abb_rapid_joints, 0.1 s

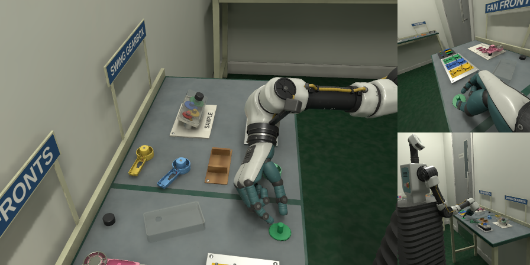R joints 14 4 89 56 -80 -9, 461 -71 38, -30 64 -71, 90 43 0, 9, tips 15 30 125, 15 64 125, 6 43 74, -10 40 66, -21 39 60. Torso joints 385. Base. Camera 663 372 585, -11 -80 -60, -98 18 -5
MoveAbsJ [13.8,4.3,88.8,55.6,-79.7,-8.9], vmax, fine, tool0;
g_MoveTo 9.2;
Set_thumb [15.2,29.7,124.7];
Set_index [15.4,64.3,125.4];
Set_middle [6.1,43.4,74.5];
Set_ring [-9.9,40.1,66.1];
Set_little [-21.4,39.2,59.5];
Set_torso [384.8];
Set_base [0.0,0.0,0.0];

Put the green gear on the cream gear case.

MoveAbsJ [13.3,2.6,87.5,54.1,-78.4,-10.5], vmax, fine, tool0;
g_MoveTo 8.9;
Set_thumb [15.3,29.5,124.7];
Set_index [15.7,64.6,125.6];
Set_middle [6.0,43.4,74.6];
Set_ring [-10.0,40.2,66.4];
Set_little [-20.6,39.2,59.1];
Set_base [0.0,-0.1,0.0];
